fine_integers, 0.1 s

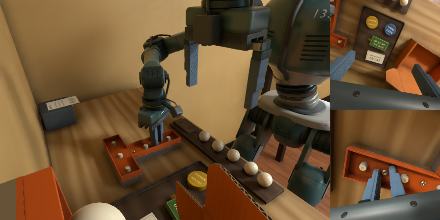R 459 -195 38, 0 0 -100, 93 36 0, 17. L 509 62 307, 0 0 -100, 0 100 0, 110. Base. Camera 784 272 452, -54 -70 -48, -78 63 -4
45908,-19504,3828,17822,25849,-58,1738,50933,6219,30733,-16,31414,-6,11000,0,0,0

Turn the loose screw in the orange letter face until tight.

45906,-19504,3828,11036,29385,-50,1738,50933,6221,30732,-16,31414,-7,11000,-25,-6,1
